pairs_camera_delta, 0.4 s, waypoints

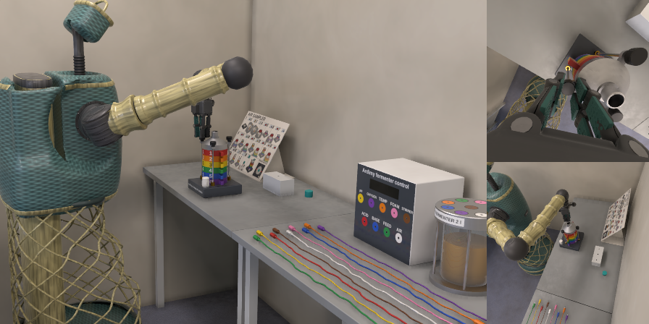R -178 -125 2798, -1 97 24, 67 18 -72, 22. Base. Camera 780, 2 -97 -23

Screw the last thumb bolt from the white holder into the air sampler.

position x=+1 y=+1 z=+0 rotation rx=-0.7 ry=+47.3 rz=+11.3 grip=-10 | base forward=+0 left=+0 turn_left=-0.1
